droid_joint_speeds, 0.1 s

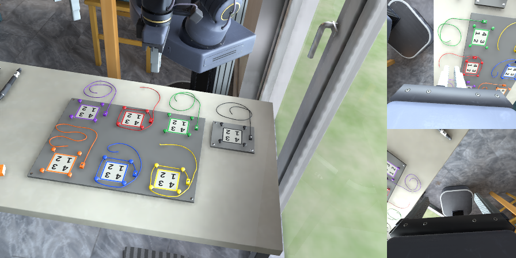R joints -37 44 -1 69 -16 80 40, 483 44 945, 0 0 -100, 0 -100 0, 110. L joints -1 8 -14 105 -19 63 131, 389 340 899, 0 0 -100, 69 72 0, 12. Torso joints 395. Camera 796 929 1407, -49 -51 -71, -78 62 10

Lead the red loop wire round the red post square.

[0.00, 0.00, 0.00, 0.00, 0.00, 0.00, 0.00, 0.00, 0.15, -0.13, -0.10, -0.11, 0.02, 0.14, -0.31, 0.89, 0.000]
